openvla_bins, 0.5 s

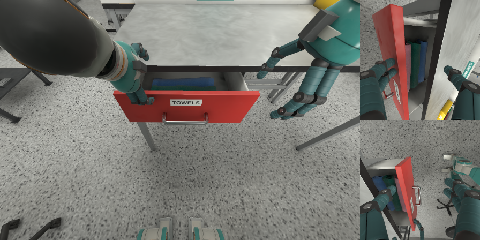R 199 -63 271, -16 50 85, 0 86 -51, 99, tips 0 -59 146, 12 58 146, -12 58 147. L -94 -114 348, 11 -14 98, -1 -99 -14, 99, tips 0 59 146, 12 -58 146, -12 -57 147. Base. Head 0 56. Camera 1026, 0 -56 -83

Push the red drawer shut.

128 128 128 128 128 128 202 128 128 128 128 128 128 128 128 128 128 102 145 133 128 128 193 128 128 128 128 128 128 128 128 128 128 128 128 128 128
